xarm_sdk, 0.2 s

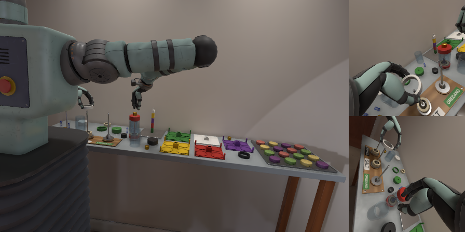R 369 -256 1046, 0 0 -100, 77 64 0, 16, tips 13 25 104, 20 54 105, 5 54 105. L 380 3 1027, -6 -37 -93, -99 17 0, 51, tips 13 -8 105, 20 -72 105, 6 -73 105. Base. Camera -522 -515 1244, 97 9 -24, 11 -99 8
right.set_servo_cartesian([368.8, -255.6, 1046.1, -179.9, -0.3, 129.9])
right.set_gripper_position(171)
right.move_thumb(12.5, 25.0, 104.3)
right.move_index(20.2, 53.8, 105.3)
right.move_middle(5.2, 53.9, 105.1)
left.set_servo_cartesian([379.5, 3.2, 1026.7, 180.0, -22.0, -99.7])
left.set_gripper_position(541)
left.move_thumb(12.7, -8.4, 104.8)
left.move_index(20.0, -71.9, 105.5)
left.move_middle(5.7, -72.7, 105.2)
base.move(0.0, 0.0, 0.0)

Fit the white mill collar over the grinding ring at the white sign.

right.set_servo_cartesian([368.8, -255.6, 1046.1, -179.9, -0.2, 129.9])
right.set_gripper_position(170)
right.move_thumb(12.6, 25.6, 104.3)
right.move_index(20.1, 53.0, 105.3)
right.move_middle(5.2, 54.5, 105.1)
left.set_servo_cartesian([377.2, 3.4, 1013.2, 180.2, -20.4, -99.8])
left.set_gripper_position(382)
left.move_thumb(13.4, -15.6, 104.4)
left.move_index(19.7, -68.8, 105.4)
left.move_middle(5.5, -70.6, 105.1)
base.move(0.0, -0.1, 0.0)
